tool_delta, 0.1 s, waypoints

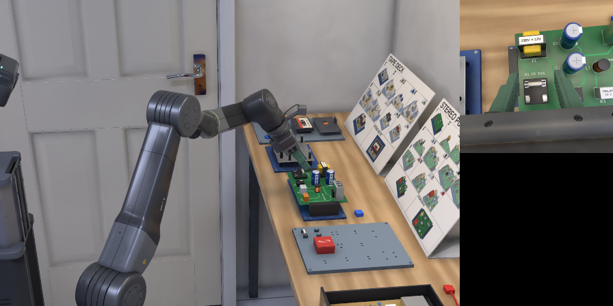R 208 838 1749, 57 82 6, 10 1 -99, 46. Base. Camera 1728, 0 42 91, 100 1 0

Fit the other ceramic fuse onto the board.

R505536481500500500500 B501500500
